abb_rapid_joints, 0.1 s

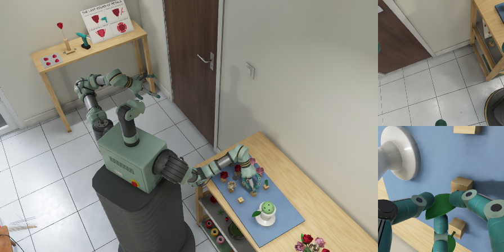R joints 27 -5 32 93 -10 -126 -35, 408 -474 85, -21 -54 -82, 78 41 -47, 22, tips 0 -18 147, 17 10 147, -17 9 147. L joints 84 64 -42 142 -128 108 -64, 419 223 493, 65 -33 -69, -33 -94 13, 142, tips 0 82 147, 71 -41 147, -71 -41 147. Torso joints 486. Base. Camera -583 -760 1708, 54 39 -74, 56 -83 -4
T_ROB_R: MoveAbsJ [27.2,-4.7,32.1,92.5,-9.6,-125.7,-34.6], vmax, fine, tool0;
T_ROB_R: g_MoveTo 21.6;
T_ROB_R: Set_thumb [0.0,-17.5,146.7];
T_ROB_R: Set_index [17.1,10.0,147.1];
T_ROB_R: Set_middle [-16.6,9.4,147.0];
T_ROB_L: MoveAbsJ [84.4,64.1,-41.8,142.2,-127.8,107.9,-64.1], vmax, fine, tool0;
T_ROB_L: g_MoveTo 142.1;
T_ROB_L: Set_thumb [0.0,82.0,146.6];
T_ROB_L: Set_index [71.1,-41.0,146.5];
T_ROB_L: Set_middle [-71.1,-41.0,146.5];
Set_torso [486.3];
Set_base [0.0,0.0,0.0];

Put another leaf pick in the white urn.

T_ROB_R: MoveAbsJ [27.0,-4.5,32.1,92.4,-9.4,-125.3,-34.6], vmax, fine, tool0;
T_ROB_R: g_MoveTo 11.4;
T_ROB_R: Set_thumb [0.0,-12.4,146.7];
T_ROB_R: Set_index [12.0,7.0,147.1];
T_ROB_R: Set_middle [-11.5,6.3,147.0];
Set_base [-0.1,0.0,0.0];
